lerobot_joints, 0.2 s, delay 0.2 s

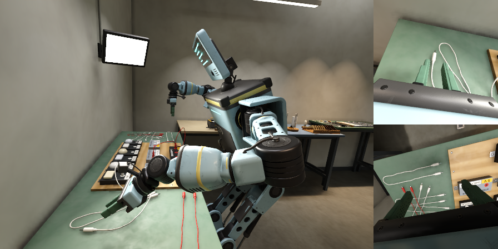R joints 51 105 -16 113 106 -94 18, 354 -507 219, 0 0 -100, 0 100 0, 110. L joints 102 74 -95 106 -140 35 55, 601 412 66, 77 -6 -64, -8 -100 0, 27. Torso joints 415. Base. Camera 454 924 443, -15 -97 -21, -99 14 5
{"right_j1.pos": 51.1, "right_j2.pos": 104.6, "right_j3.pos": -15.8, "right_j4.pos": 113.1, "right_j5.pos": 106.1, "right_j6.pos": -94.1, "right_j7.pos": 18.4, "right_grip.pos": 100, "left_j1.pos": 102.5, "left_j2.pos": 73.8, "left_j3.pos": -94.7, "left_j4.pos": 106.0, "left_j5.pos": -139.5, "left_j6.pos": 34.7, "left_j7.pos": 55.0, "left_grip.pos": 24, "t1.pos": 415.4, "forward.pos": 0.0, "left.pos": 0.0, "turn_left.pos": 0.0}

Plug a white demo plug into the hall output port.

{"right_j1.pos": 51.0, "right_j2.pos": 104.5, "right_j3.pos": -15.7, "right_j4.pos": 113.0, "right_j5.pos": 106.1, "right_j6.pos": -94.1, "right_j7.pos": 18.4, "right_grip.pos": 100, "left_j1.pos": 102.0, "left_j2.pos": 71.8, "left_j3.pos": -94.5, "left_j4.pos": 103.2, "left_j5.pos": -139.1, "left_j6.pos": 33.9, "left_j7.pos": 54.3, "left_grip.pos": 24, "t1.pos": 415.4, "forward.pos": 0.1, "left.pos": 0.0, "turn_left.pos": 0.0}
